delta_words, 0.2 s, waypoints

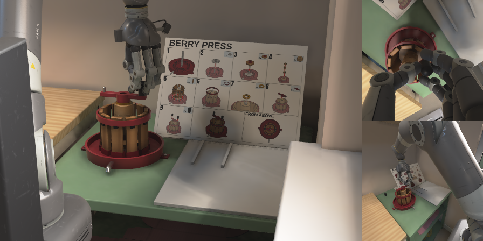R -102 481 1517, 4 100 -5, 56 -7 -82, 15, tips 0 -13 173, 30 4 173, 0 25 179, -30 4 173. Base. Camera 683, 0 36 93, 100 -1 0

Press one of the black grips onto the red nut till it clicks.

R right 1 up 1 near 3 tipaway 0 close 15t500517492i500500500m500478493r500500500 B500500500
